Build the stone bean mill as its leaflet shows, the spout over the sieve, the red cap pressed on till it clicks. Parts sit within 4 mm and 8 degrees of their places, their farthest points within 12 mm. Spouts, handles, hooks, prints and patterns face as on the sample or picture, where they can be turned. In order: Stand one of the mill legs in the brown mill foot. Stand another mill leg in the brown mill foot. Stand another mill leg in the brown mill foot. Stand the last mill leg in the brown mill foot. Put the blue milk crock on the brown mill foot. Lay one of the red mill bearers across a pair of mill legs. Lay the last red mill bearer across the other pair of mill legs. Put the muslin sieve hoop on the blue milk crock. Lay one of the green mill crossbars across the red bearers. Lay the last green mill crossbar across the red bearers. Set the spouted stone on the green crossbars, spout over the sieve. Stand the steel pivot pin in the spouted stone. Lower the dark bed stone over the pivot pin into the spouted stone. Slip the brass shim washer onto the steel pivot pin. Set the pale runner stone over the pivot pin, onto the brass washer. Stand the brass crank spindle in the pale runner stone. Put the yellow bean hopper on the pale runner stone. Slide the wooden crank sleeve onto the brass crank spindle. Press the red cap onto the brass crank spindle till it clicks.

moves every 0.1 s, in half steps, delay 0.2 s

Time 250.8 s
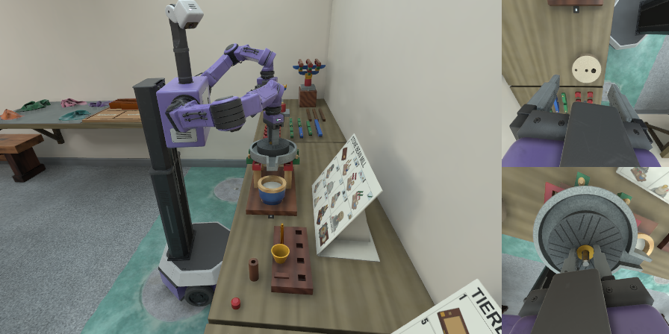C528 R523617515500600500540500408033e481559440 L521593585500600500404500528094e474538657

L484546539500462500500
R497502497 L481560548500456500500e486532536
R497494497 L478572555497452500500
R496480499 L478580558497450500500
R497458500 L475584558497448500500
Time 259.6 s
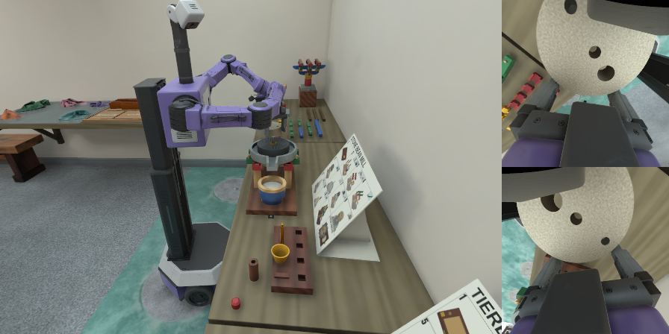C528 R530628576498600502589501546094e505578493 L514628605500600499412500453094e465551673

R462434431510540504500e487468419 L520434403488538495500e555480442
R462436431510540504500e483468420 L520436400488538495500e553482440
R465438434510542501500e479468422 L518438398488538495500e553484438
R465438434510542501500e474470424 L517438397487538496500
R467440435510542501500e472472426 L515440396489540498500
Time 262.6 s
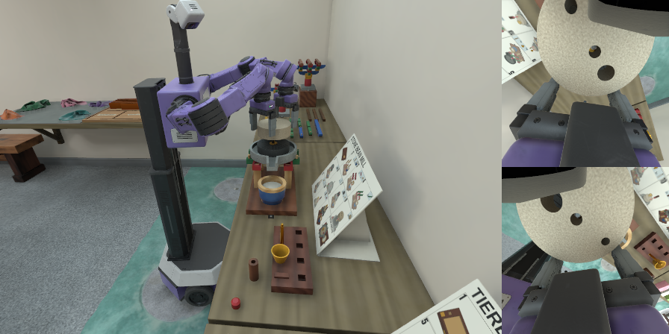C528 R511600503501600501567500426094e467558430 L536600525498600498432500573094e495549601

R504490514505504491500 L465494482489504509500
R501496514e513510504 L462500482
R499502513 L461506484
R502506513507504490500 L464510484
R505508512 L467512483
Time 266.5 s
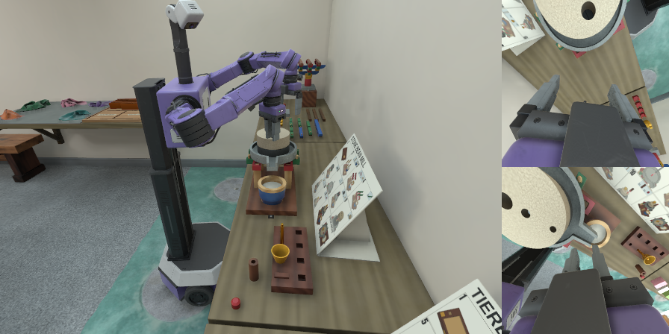C528 R521599481502600502561501421027e458565424 L544592548498600498434501575094e494545619

R523540357499514501500 L542496639e495520563
R515544358499514501500 L538506628e496524553
R509546358497514500500 L532512612e498528544
R501550358497512500500 L524520584501500499500
R492554359497512500500 L516522557
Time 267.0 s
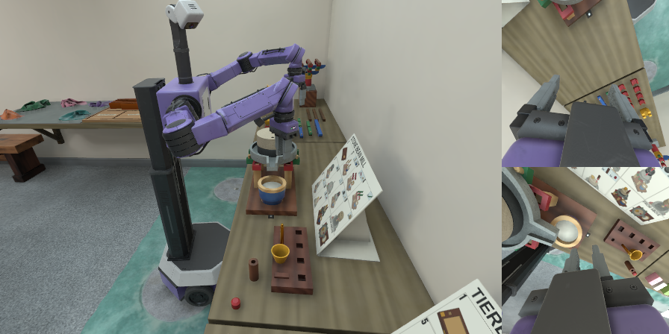C528 R528605455501600502553501415027e450570421 L553589574499600499434500575094e492547635

R484558359497512500500 L506520532
R478562362497512500500 L501516517
R471566367497512500500
R468570377499512501500
R469574400
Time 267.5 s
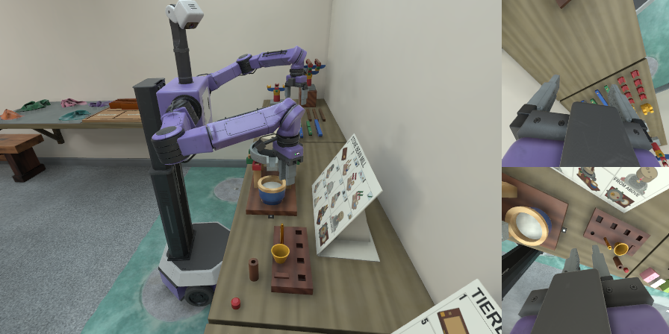C528 R527615428500600501546501411027e442575419 L556593586500600500434500575094e491550641

R473574422500508500500
R482564451499504499500
R489550474
R492534491
R496522499
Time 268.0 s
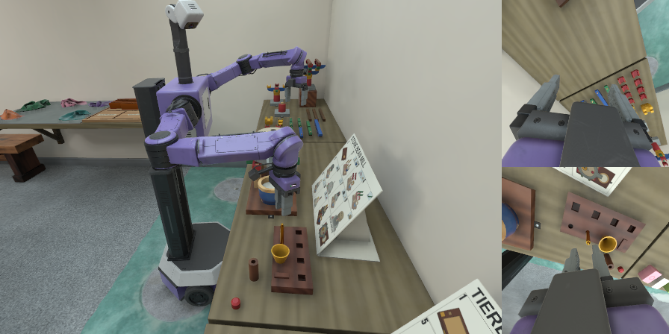C528 R522629410500600501541501409027e436577419 L557593586500600500434500575094e491550642

hold
hold
hold
hold
hold
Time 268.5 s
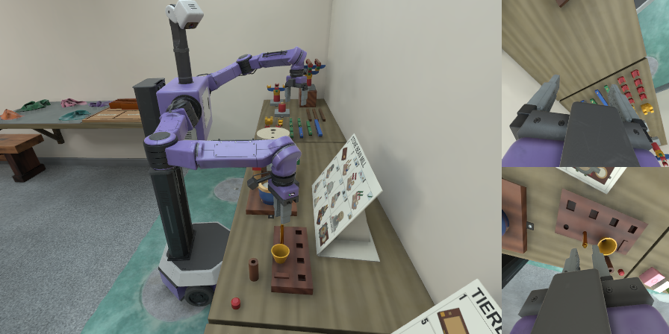C528 R522633408500600500541500409027e435578419 L557593586500600500434500575094e491550642

hold
hold
R497502503
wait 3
R497500500
hold
hold
R497508500
R497518500
R497532500
R497542500
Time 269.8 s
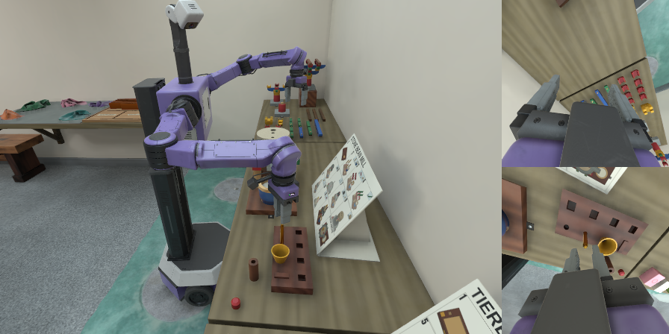C528 R522633409500600500541500409027e435578419 L557593586500600500434500575094e491550642

R497548500
R496550502
R496546502
R496538502
R497528500
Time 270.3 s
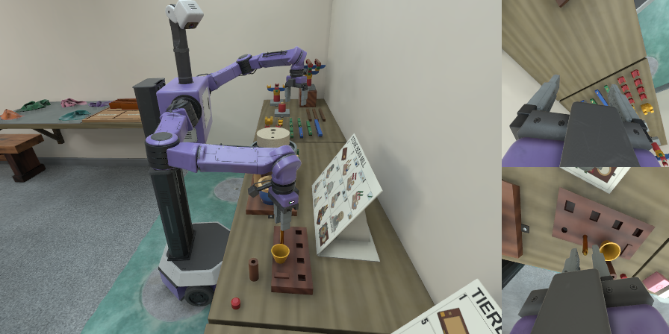C528 R522641408500600500540500409027e436578419 L557593586500600500434500575094e491550642

R497518500
hold
hold
hold
R497500500500500500473
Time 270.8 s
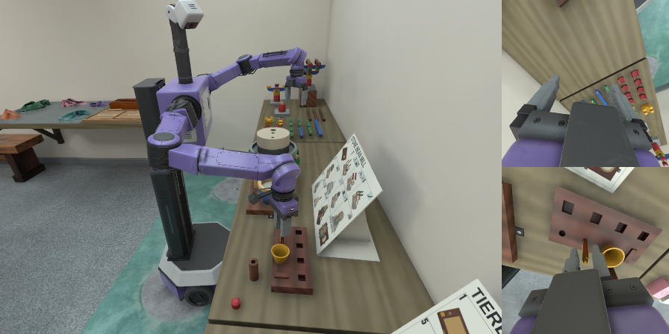C528 R522646408500600500541500409027e437578419 L557593586500600500434500575094e491550642

hold
hold
hold
hold
R496490502
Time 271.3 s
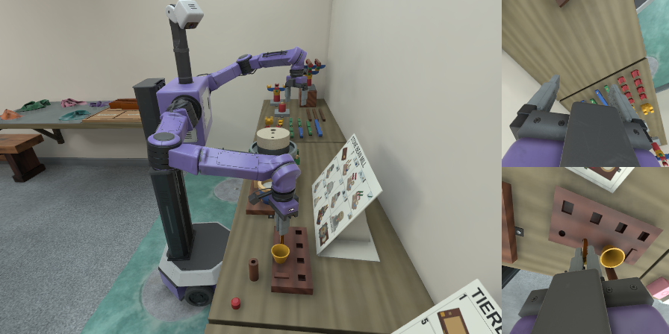C528 R522646408500600500541500409010e437578419 L557593586500600500434500575094e491550642

R496478502
R496460504
R498444509
R497426527
R498412547
R496402574
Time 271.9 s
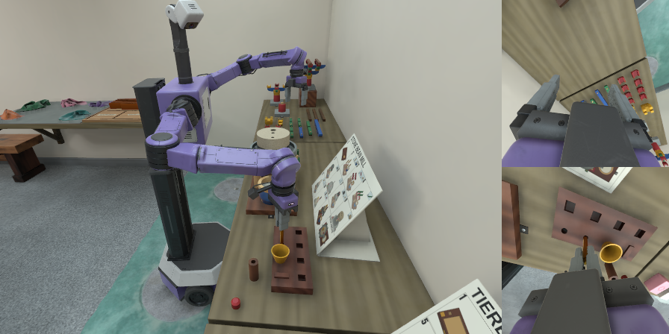C528 R522640409500600500540500409010e436578419 L557593586500600500434500575094e491550642

R497396594
R495396608
R495398619
R494402624
R494406626
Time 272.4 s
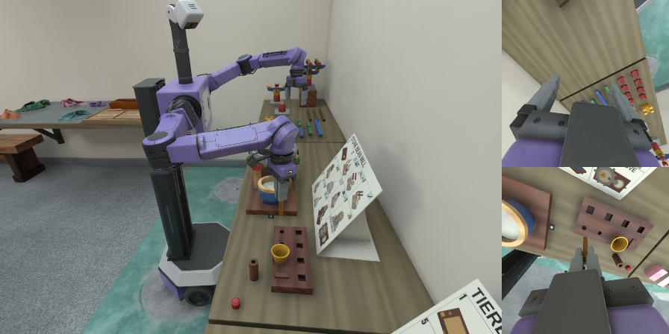C528 R522622424500600500540500409010e435577419 L556593586500600500434500575094e491550642

R494408629
R496412631
R495412632
R493414634e588454522
R495416635
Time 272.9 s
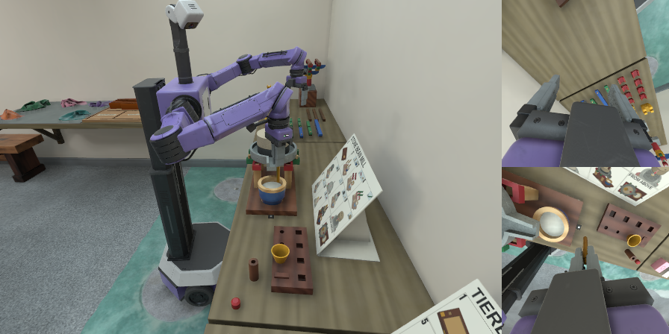C528 R522604447500600500541500409010e442574419 L557593586500600500434500575094e491550642

R493420636
R494424639
R494426639
R494430642
R495438640
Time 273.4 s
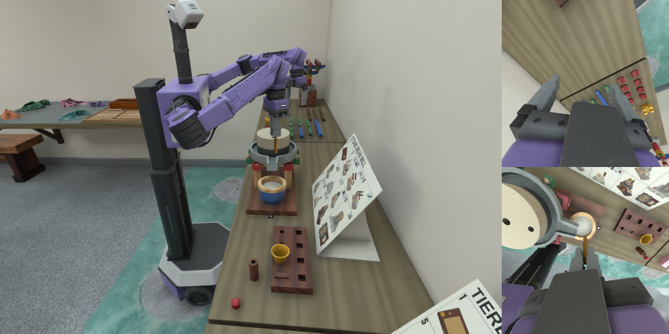C528 R522589473500600500541500409010e455565423 L557593586500600500434500575094e491550642

R495458632e584442568
R495480616
R495506584
R496524550
R497528521
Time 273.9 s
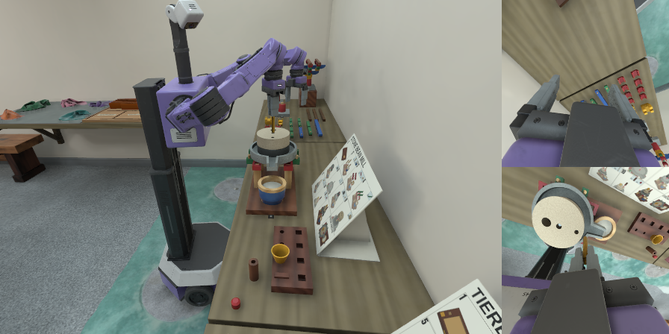C528 R521579498500600499540500409010e469552433 L557593587500600500434500575094e491550642

R497524506
hold
hold
hold
hold
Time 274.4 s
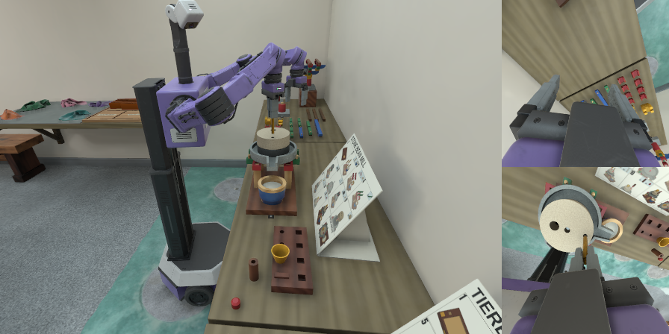C528 R521583502500600500541500409010e473552436 L557593586500600500434500575094e491550642

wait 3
R496508499
R496516499
R496524499
R496528499
R496530499
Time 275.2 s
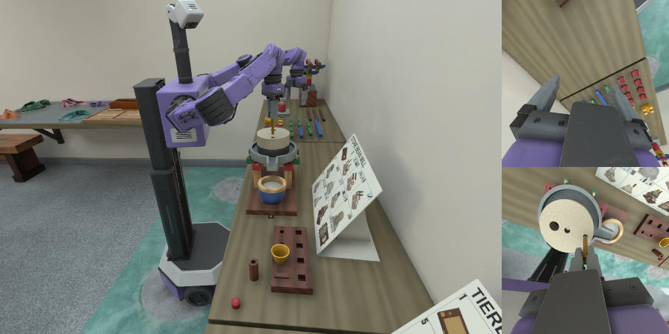C528 R521584502500600500541500409010e473552435 L557593587500600500434500575094e491550642

R497530500
R497530500
R497532500
R497538500e514526502
R500544500
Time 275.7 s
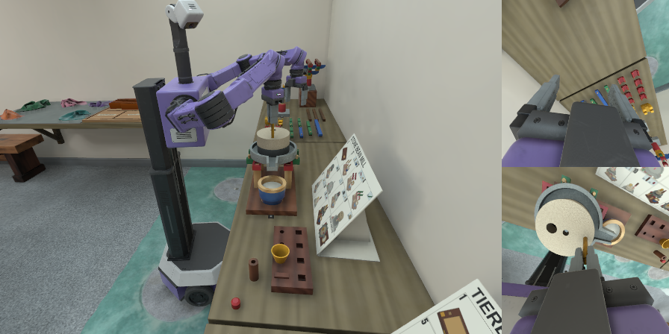C528 R521589502500600500540500409010e472555434 L556593586500600500434500575094e491550642

R501546499
R503546497
R503538497
R503538497500500500500
R503538497
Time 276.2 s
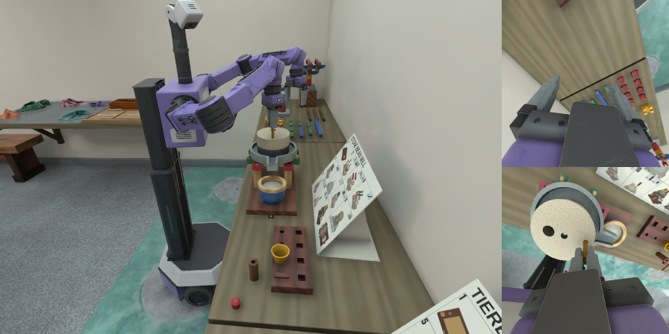C528 R521593502500600500541500409010e473558434 L556593587500600500434500575094e491550642

R503534497
R499516499
R497502500
R496498502
hold
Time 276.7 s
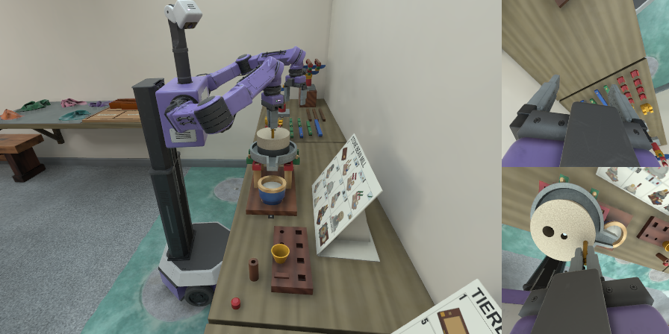C528 R521594502502600500541500409010e472558433 L556593587500600500434500575094e491550642

hold
R494498500
hold
hold
R496500499500500500517
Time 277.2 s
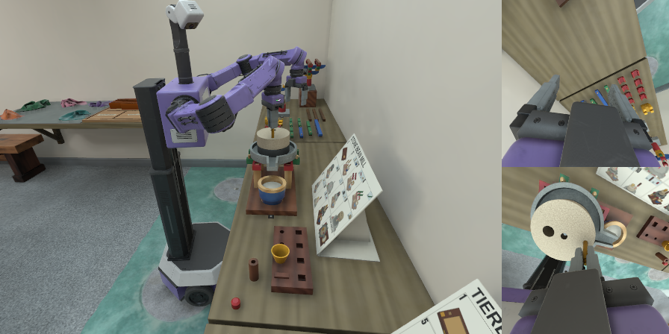C528 R521594502501600500541499409010e473557434 L557593587500600500434500575094e491550642

hold
R496500499500500500500
hold
hold
R497492500
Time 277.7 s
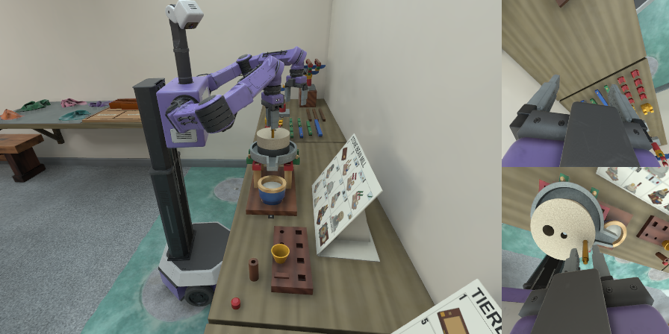C528 R521594502501600500541500409027e472557434 L556593586500600500434500575094e491550642

R497480500
R497458500
R497440495e512478516
R497434473
R496440445500500500540
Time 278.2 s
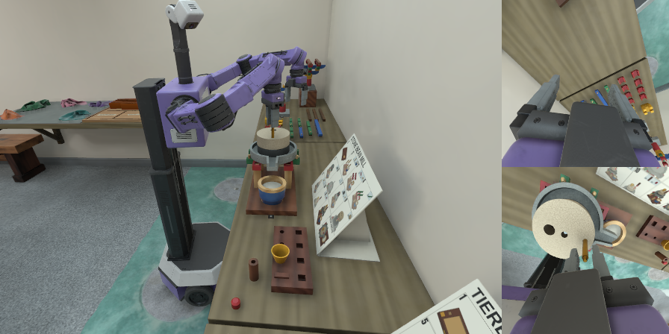C528 R521591502500600500541500409027e472556434 L556593586500600500434500575094e491550642

R495468410
R495496380
R494522363
R493538357
R493550357e443562462
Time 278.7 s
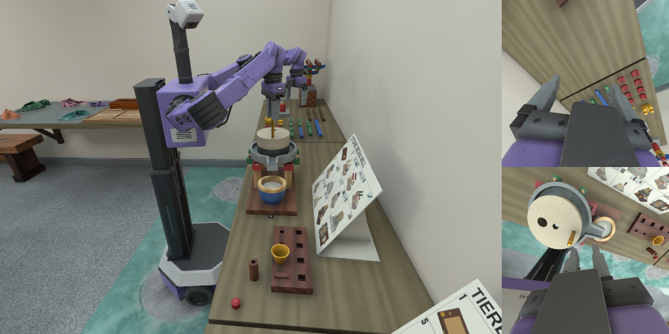C528 R521582491501600500541500409027e466555431 L556593587500600500434500575094e491550642

R493556357499500501500
R492560359
R494562360
R492566362
R494568363
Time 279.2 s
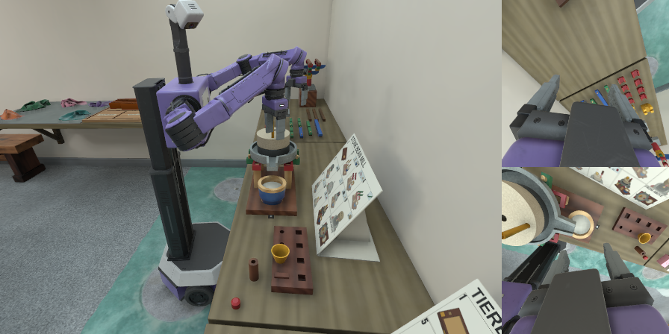C528 R521590465500600501541501409067e452566422 L557593587500600500434500575094e491550642

R494570363
R494572366
R493576367
R494578369
R494580371
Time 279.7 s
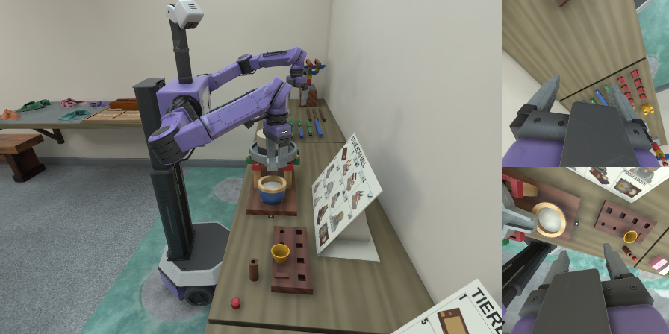C528 R520603439500600501541501409067e440574419 L557593586500600500434500575094e491550642

R496584373
R495588377
R495592380
R495598386
R497602393
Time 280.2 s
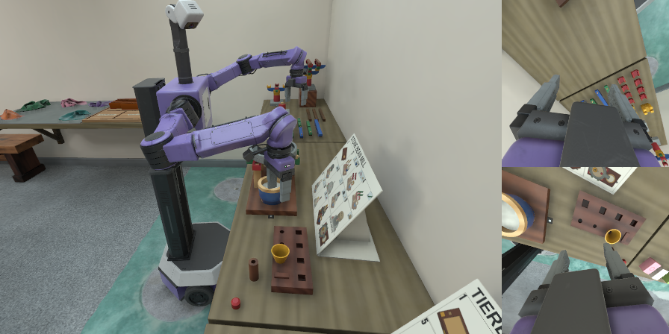C528 R519618414499600501541501409067e434578419 L556593586500600500434500575094e491550642

R496602411
R498598434
R496580459
R497562479
R500540492
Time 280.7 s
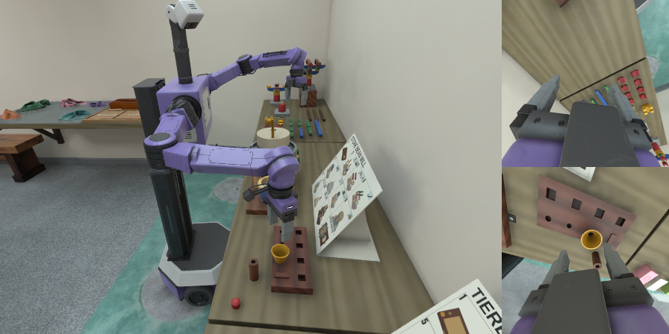C528 R519636395499600501541501409067e436578419 L557593586500600500434500575094e491550642

R499524499
R497514500
hold
hold
hold
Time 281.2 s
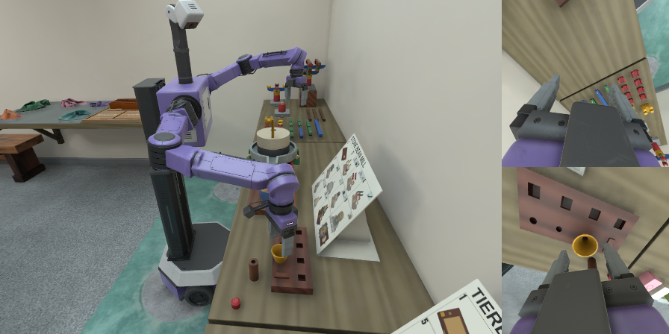C528 R519645392500600500541500409067e437578419 L557593586500600500434500575094e491550642

hold
R499508501
R499516501
R499528501
R499538501
R496540502
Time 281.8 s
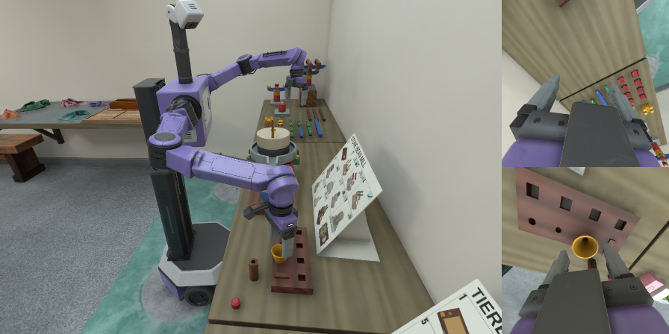C528 R519646392500600500540500409067e437578419 L556593586500600500434500575094e491550642

R496536502
R496524502
R496516502
hold
R497504500
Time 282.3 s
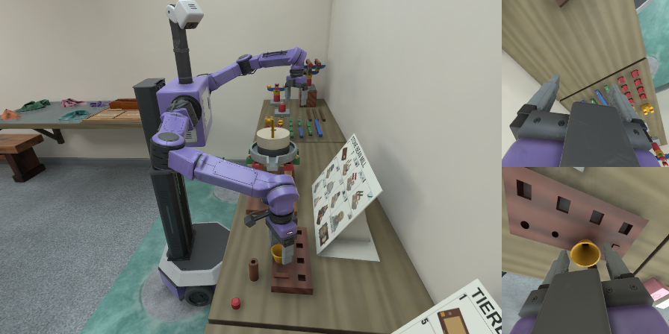C528 R519653392500600500541500409067e439578419 L557593586500600500434500575094e491550642

R497502500
R497502500500500500483
hold
hold
hold
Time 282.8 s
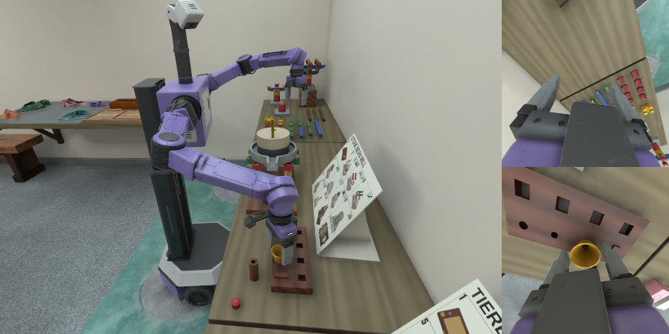C528 R519654392500600500541500409054e439578419 L557593586500600500434500575094e491550642

R496498502
R496490502500500500495
R497478503
R499462504
R505446510
R519432527
R535422548
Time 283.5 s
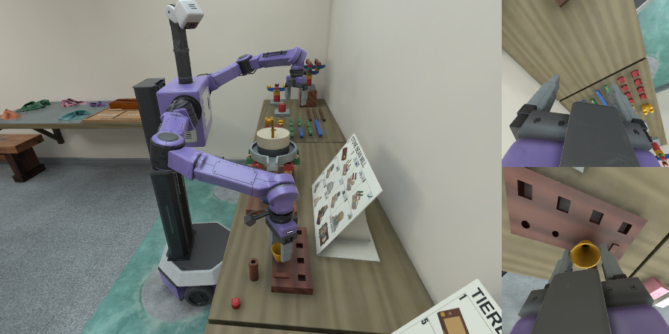C528 R519651392500600500541500409053e438578419 L557593586500600500434500575094e491550642

R552416571
R563416589
R569416602
R570422611
R566424615e583470518
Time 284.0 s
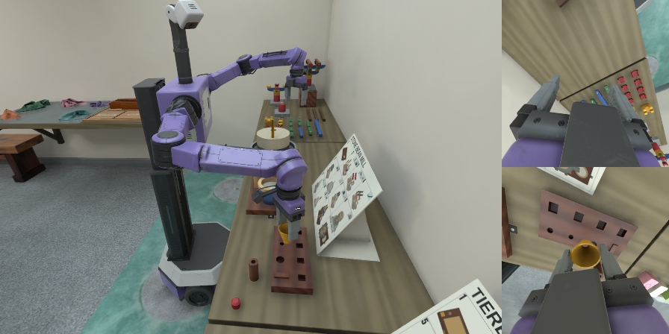C528 R526637401500600500540500409053e441576419 L556593586500600500434500575094e491550642

R562426620
R556428623
R551430626
R543430629
R536432631
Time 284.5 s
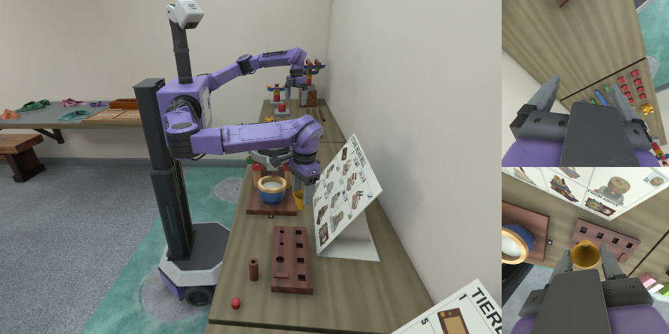C528 R539622422500600500541500409053e452571422 L557593586500600500434500575094e491550642

R527432634
R520434636
R511434638e568458544
R504436640e565458547
R492438641e559458548
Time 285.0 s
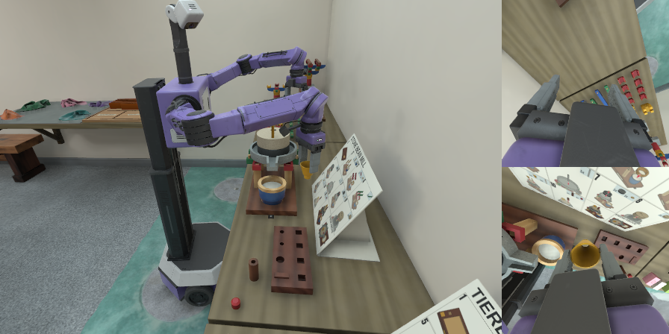C528 R547609447500600500541500409053e463564427 L557593586500600500434500575094e491550642

R484440641e555454549
R474444640e550452550
R464446639e547452553
R455450637e541452553
R448452636e538452553
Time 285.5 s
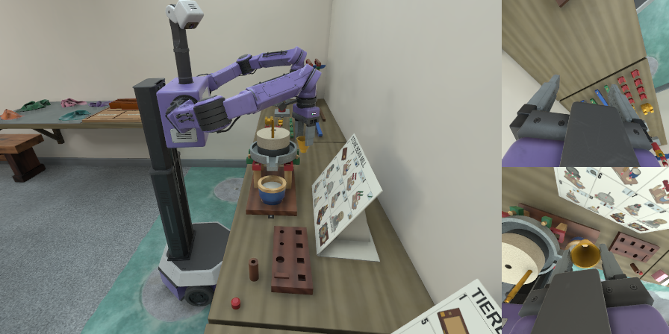C528 R547597474500600500541500409053e472556433 L557593586500600500434500575094e491550642

R440456637e534452555
R431462634e533454556
R425470632e530456556
R422478626e529460555
R424496612e527468551
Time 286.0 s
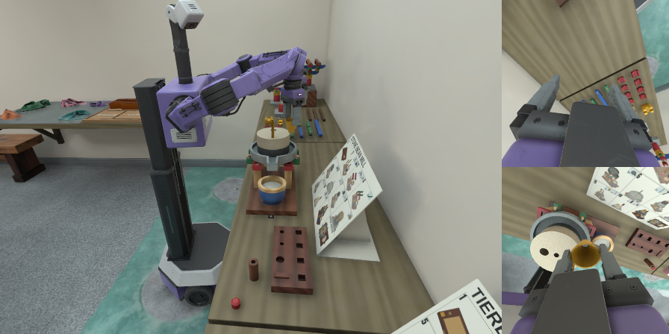C528 R538588500500600499541499409053e476546442 L557593586500600500434500575094e491550641

R433514593e526482542
R450530562
R469536537
R484532515
R493524505
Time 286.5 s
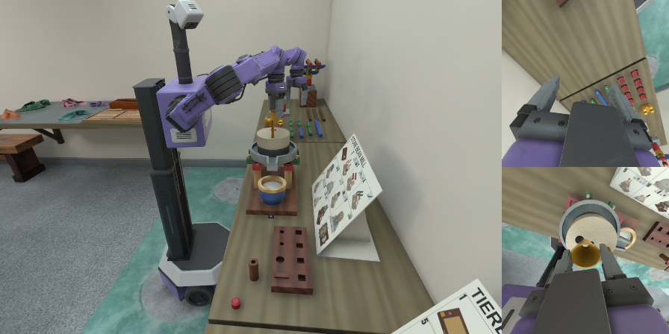C528 R525587521500600499541499409053e479540449 L556593587500600500434500575094e491550641

hold
hold
hold
hold
hold
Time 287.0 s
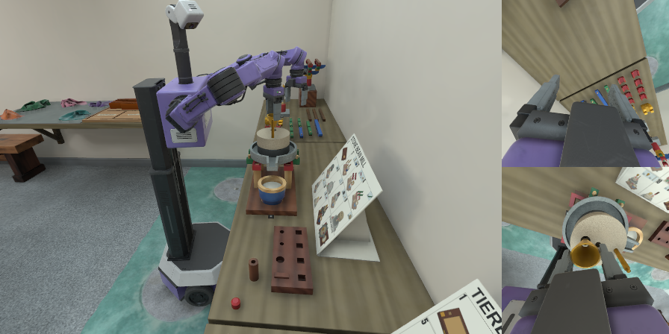C528 R524591523500600500541500409053e480541449 L556593586500600500434500575094e491550642

hold
hold
R497502497
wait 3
R497500500
hold
hold
R497508500
R497514500
R496522499
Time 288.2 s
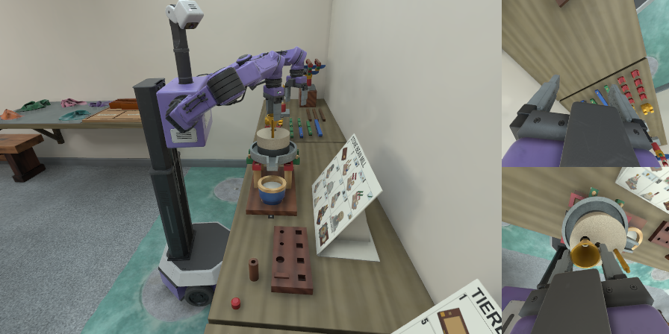C528 R524591523500600500541500409053e480541449 L557593587500600500434500575094e491550642

R494526500
R496528502
R497528500
R497526500
R497524500e517520505
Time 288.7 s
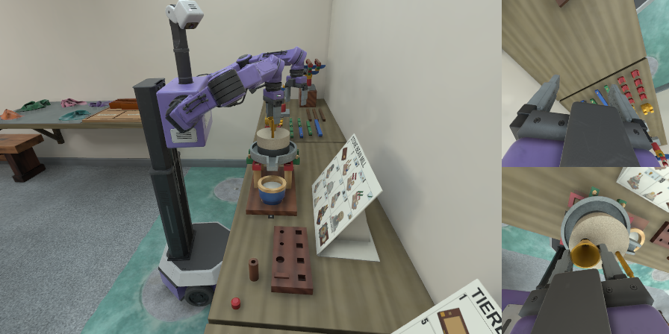C528 R524595523500600500541500409053e481542449 L557593586500600500434500575094e491550642

R497518500
R497514500
hold
R497506497
hold
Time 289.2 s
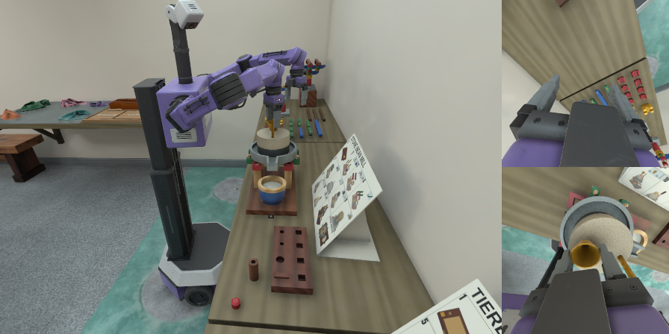C528 R524599523500600500541500409053e482544448 L556593586500600500434500575094e491550642

hold
R497506497500500500514
hold
hold
R497500500
R497498500
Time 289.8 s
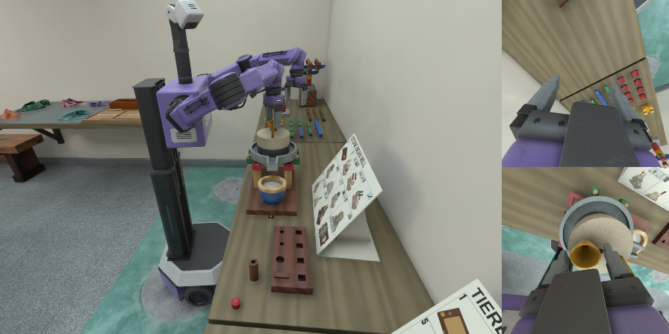C528 R524599523500600500541500409067e482545448 L556593587500600500434500575094e491550642

R497490500
R499478499
R505460486
R512446468500500500477
R527450433e486504482
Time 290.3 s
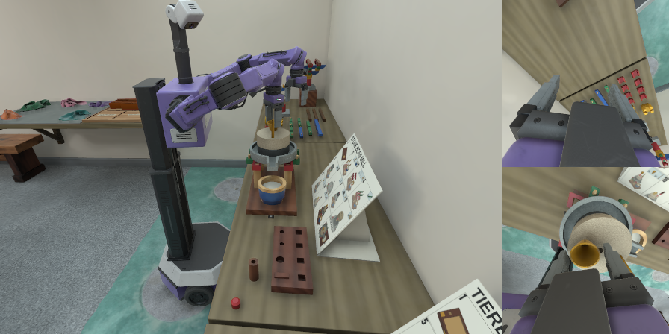C528 R524598523500600500541500409067e482544448 L557593586500600500434500575094e491550642

R540464401e481520467
R550488375e478534456
R552504361e478544453
R547518354e475548453
R541524352e475550456
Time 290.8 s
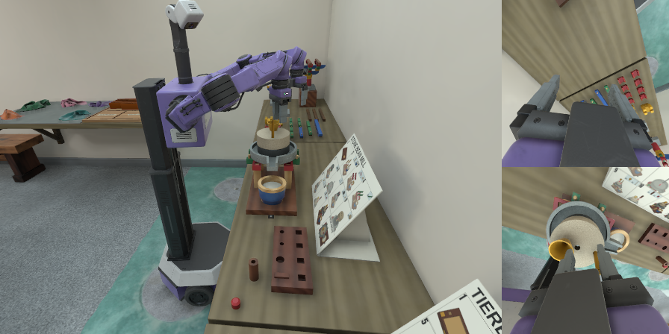C528 R530590508500600500541500409044e477545443 L556593587500600500434500575094e491550642

R534530351e472548459
R527532350e472548462
R519538350
R511540349
R503542350
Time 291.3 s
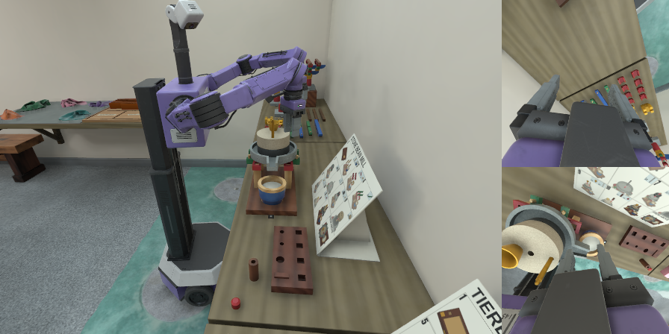C528 R538595480500600500541501409044e469554432 L557593587500600500434500575094e491550642

R493544349
R485546352
R476548353
R468550356
R461552358
